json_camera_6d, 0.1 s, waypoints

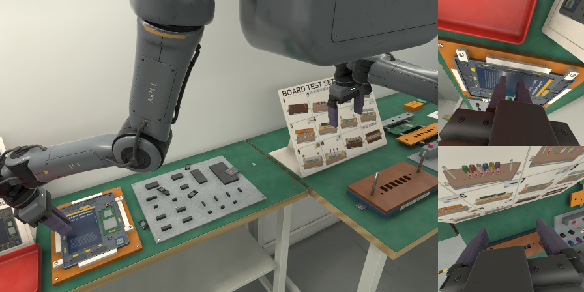R 416 -97 959, 23 79 57, 87 -43 24, 94. L -409 212 774, 39 70 60, -46 -41 79, 21. Base. Camera 587, -6 -87 -49
{"right": {"position": [0.416, -0.097, 0.959], "rotation": [-0.427, -0.440, 0.790, 0.873, -0.426, 0.235], "gripper": 0.094}, "left": {"position": [-0.409, 0.212, 0.774], "rotation": [-0.798, 0.580, -0.162, -0.461, -0.414, 0.785], "gripper": 0.021}, "base": [0.000, 0.000, 0.000]}

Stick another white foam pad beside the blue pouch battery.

{"right": {"position": [0.416, -0.098, 0.958], "rotation": [-0.422, -0.442, 0.792, 0.877, -0.421, 0.232], "gripper": 0.094}, "left": {"position": [-0.409, 0.212, 0.773], "rotation": [-0.800, 0.577, -0.162, -0.459, -0.417, 0.784], "gripper": 0.021}, "base": [0.001, 0.000, 0.000]}
